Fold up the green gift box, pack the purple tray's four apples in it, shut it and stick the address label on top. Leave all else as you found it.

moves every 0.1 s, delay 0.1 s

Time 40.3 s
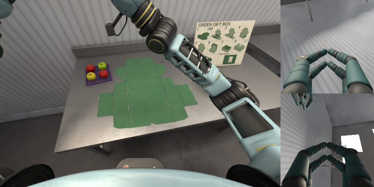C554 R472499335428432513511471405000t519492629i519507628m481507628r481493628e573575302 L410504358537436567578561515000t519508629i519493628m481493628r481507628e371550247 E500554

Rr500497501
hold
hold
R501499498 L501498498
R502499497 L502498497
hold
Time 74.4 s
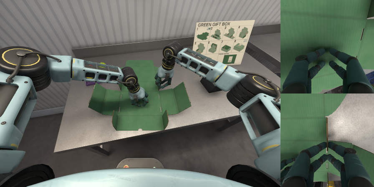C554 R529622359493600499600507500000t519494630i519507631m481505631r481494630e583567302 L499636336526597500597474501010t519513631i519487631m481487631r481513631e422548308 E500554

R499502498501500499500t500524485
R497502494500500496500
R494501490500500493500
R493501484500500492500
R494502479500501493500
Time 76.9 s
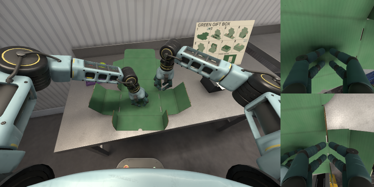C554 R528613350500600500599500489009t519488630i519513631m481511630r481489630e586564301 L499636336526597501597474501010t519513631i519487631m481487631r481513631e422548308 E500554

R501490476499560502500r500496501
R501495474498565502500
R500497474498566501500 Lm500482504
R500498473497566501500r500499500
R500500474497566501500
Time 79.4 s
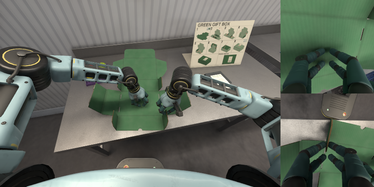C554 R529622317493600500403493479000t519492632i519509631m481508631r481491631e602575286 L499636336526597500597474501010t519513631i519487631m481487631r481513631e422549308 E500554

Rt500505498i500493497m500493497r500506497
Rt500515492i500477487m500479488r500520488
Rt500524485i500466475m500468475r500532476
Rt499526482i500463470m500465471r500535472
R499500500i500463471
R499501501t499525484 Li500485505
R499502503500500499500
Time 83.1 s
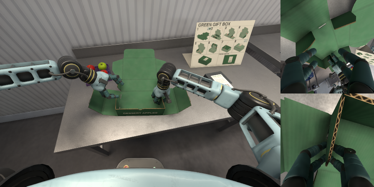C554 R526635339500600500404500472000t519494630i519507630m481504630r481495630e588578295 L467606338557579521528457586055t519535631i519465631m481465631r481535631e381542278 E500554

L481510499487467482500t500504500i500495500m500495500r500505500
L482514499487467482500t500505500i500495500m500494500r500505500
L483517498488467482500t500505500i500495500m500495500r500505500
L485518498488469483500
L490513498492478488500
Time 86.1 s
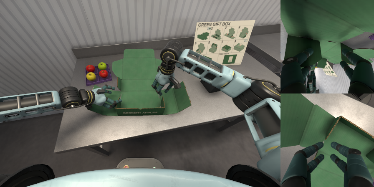C554 R526611342499600500425499434017t518483631i519517631m481516631r481484631e589568299 L461623338558566547450484585070t519544631i519458631m481457631r481543631e375555268 E500554

R504491510501432501500r500499500 Li500495499m500497499
R504494510501432501500
R504496510502432502500 Lm500497500
R504498510502432502500
R504501510503433502500
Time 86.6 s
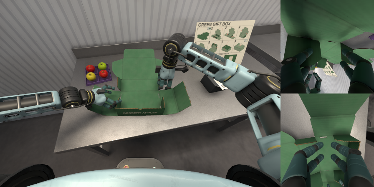C554 R528608346497600499507500400017t518483631i519517631m481517631r481483631e588565299 L461623338558566547450484585071t519544631i519457631m481456631r481543631e375555268 E500554

R504503510503433501500 Li500495500
R503506510503432501500
R503508510503432501500
R504510510504432502500
R504510510504436502500
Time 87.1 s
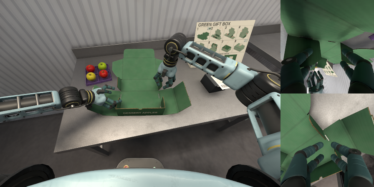C554 R529611351496600499589503455017t518483631i519517631m481517631r481483631e588563300 L461623338558566547450484585071t519544631i519456631m481456631r481543631e375555268 E500554

R503507507503455501500
Li500496500
Li500496501m500499501
hold
hold
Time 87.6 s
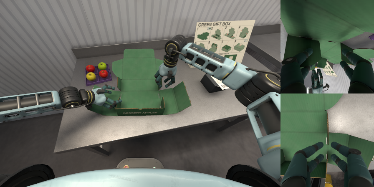C554 R530613354495600500600505503017t518483631i519517631m481517631r481483631e587563300 L461623338558566547450484585071t519544631i519457631m481456631r481543631e375555268 E500554

Li500495500
hold
R501500498 Lm500499500
R501499498 Lm500500499
hold
Li500495499
hold
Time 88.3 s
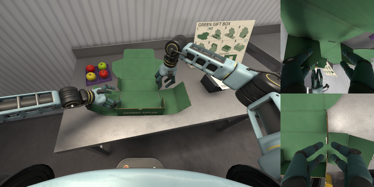C554 R530613353495600500600505503017t518483631i519517631m481517631r481483631e588563300 L461623338558566547450484585071t519544631i519457632m481456631r481543631e375555268 E500554

hold
R499517498500499501500t500502500i500499500m500498500r500502500
R499531498t500503499i500496499m500495499r500505499
R499529498t500512496i500483493m500482493r500518493 Li500494500m500500501
R500515499t500504500i500496500m500496500r500504500
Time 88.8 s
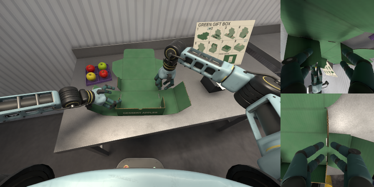C554 R530619353494600499600506504012t518486630i519514630m481514631r481486630e588565300 L461623338558566547450484585071t519544631i519457631m481456631r481543631e375555268 E500554

Rt500502502i500499502m500499502r500501502
R500501499t500495502i500507503m500501503r500499503
Rm500498501r500502501
Rm500495500r500504500
Rt500504499i500496499m500496498r500504498 Li500494499
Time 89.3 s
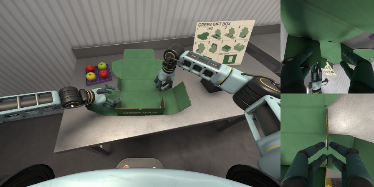C554 R530622353494600500600506504012t518486631i519514631m481507631r481492631e587567299 L461623338558566547450484585071t519544631i519457631m481456631r481543631e375555268 E500554

Rt500515494i500479491m500481490r500518490
Rt500504500i500496500m500497500r500503500
Rt500498501i500503501m500499500r500501500
Rt500507497i500488494m500485492r500515492
Rt500518490i500472483m500470480r500530480 Lm500501500
Rt500524485i500465474m500463470r500537471
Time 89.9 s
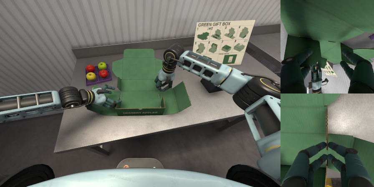C554 R530622353494600500600506504000t518493629i519507629m481505630r481494630e587567299 L461623338558566547450484585071t519544631i519457631m481456631r481543631e375555268 E500554

R500500499i500467476m500464471 Li500494500
R500503498
R499506496500501498500
R493507491500504491500
R486508487500509485500
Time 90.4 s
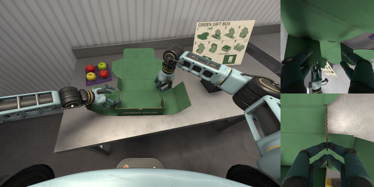C554 R529623352497600500600503502000t518494629i519506629m481505630r481495630e586567300 L461623338558566547450484585071t519544631i519457631m481457631r481543631e375555269 E500554

R483510483500513484500
R484512481500515487500
R486515481501518491500
R486517483501520494500
R487518486501521498500 Li500493500
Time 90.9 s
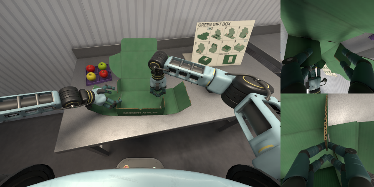C554 R523626346514599501597486482000t519494629i519506629m481505630r481495630e580568303 L462623338558566547450484585071t519544631i519457631m481456631r481543631e376555268 E500554

R488517489502521501500
R490516492503518505500
R492515493504516507500
R495514495504511508500
R497512495503507507500
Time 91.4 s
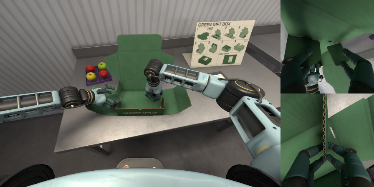C554 R518633342511599502589491456000t519494629i519506629m481505630r481495630e577572302 L461623338558566547450484585071t519544631i519457631m481456631r481543631e376555268 E500554

R499508496501504505500 Li500493499m500501500
R500505497500502503500
R500503498
hold
hold
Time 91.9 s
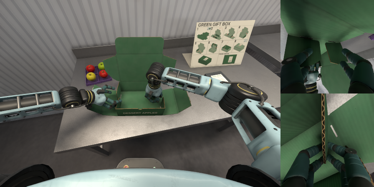C554 R517635342506600505587497451000t519494629i519506629m481505630r481495630e580574301 L461623338558566547450484585071t519544631i519456631m481456631r481543631e375555268 E500554

L500499500508503504500
L500496500514507508500
L502496501513512507500i500494500m500502500
L504499502508517504500
L505501503504519502500i500496500
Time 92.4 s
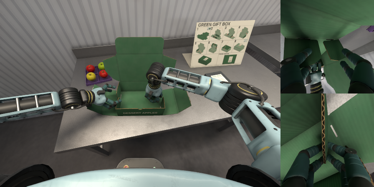C554 R517635342506600505587497451000t519494629i519506629m481505630r481495630e580574301 L462622338559564549459471587074t519544631i519454631m481459631r481543631e375555268 E500554

L505502505503520502500i500497500m500498500
L506503506502522501500m500496500
L510504506499526500500i500498500
L512507503491523497500m500496500
L512510501484516496500i500500501m500495500
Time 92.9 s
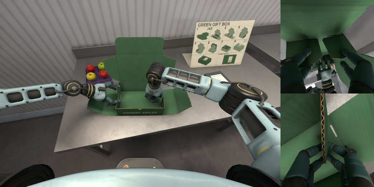C554 R517635342506600505587497451000t519494629i519506629m481505630r481495630e580574301 L465622340570566527490472596075t519544631i519453631m481459631r481543631e378552275 E500554

L509512498479508498500i500501501m500495501
L506513496478503500500
L505511496484501504500m500496501
Rt500521487i501467475 L503511498491500507500
L502511499496501507500i500496499
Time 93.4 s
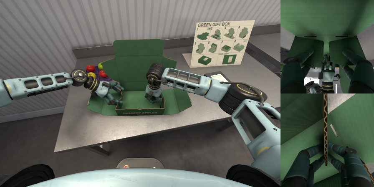C554 R517635342506600504587497451000t519494629i519506629m481505630r481495630e580575301 L468624340572570501499499600070t519544630i519458632m481454631r481542631e384556284 E500554

Lt499500501i500496499m500501500
L501509499r500503501
Lm500502500r500503501
Lr500503501
Li500499500m500502500r500503501
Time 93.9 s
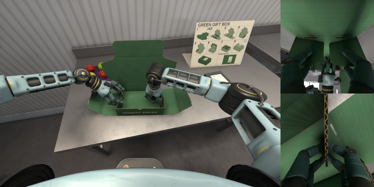C554 R517635342506600504587497451000t519494629i519506629m481505630r481495630e580575301 L469625340568573501500499600072t519543631i519455631m481455631r481543631e386554286 E500554

Rt499518490i501471480m500468477r500531478 Lr500503501
R499500501t500508496i500487493m500485492r500514492 Lm500502500
R498500501501501500500t500499500i500501500m500501500r500499500 Li500499500r500503501
R497500500502501500500t500498500i500502500m500502500r500498500 Lt500502500i500500499
R497498500503501500500t500500499i500500499m500500499r500501500 Li500501500r500504500
R497484499t500499500i500501500m500501500r500499500
